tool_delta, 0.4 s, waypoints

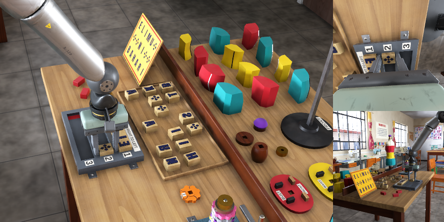R -119 828 882, 0 100 0, -94 0 -34, 41. Base. Camera 1643, 3 62 78, 100 -5 0

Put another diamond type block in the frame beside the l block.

R500500489500500500500 B500500500
